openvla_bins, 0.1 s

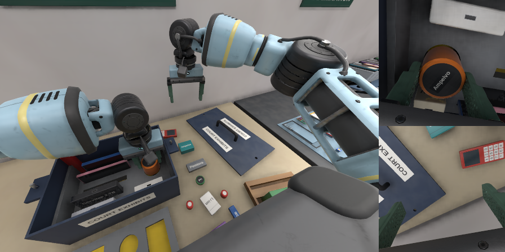R -12 -112 504, 0 73 69, -99 10 -10, 104. L -135 121 430, 0 73 69, -94 24 -26, 55. Base. Head -23 43. Camera 1306, 0 -73 -68

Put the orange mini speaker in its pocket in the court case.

128 128 128 128 128 128 240 128 129 129 128 128 128 106 128 128 128 128 128
